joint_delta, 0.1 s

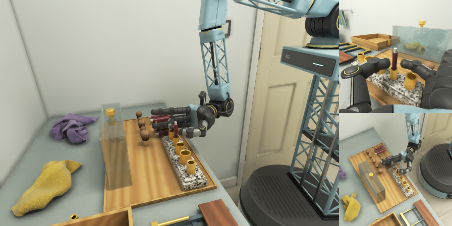R joints -9 69 3 121 144 96 -98, 692 284 94, 70 71 0, 71 -70 1, 22, tips 0 -24 158, 30 119 162, 0 21 160, -30 124 158. Torso joints 574. Base. Camera 697 876 417, 2 -92 -40, -100 -1 -4

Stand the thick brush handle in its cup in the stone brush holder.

R508497499513491508493501t500500500i500505496m500500500r500500500 B500500500
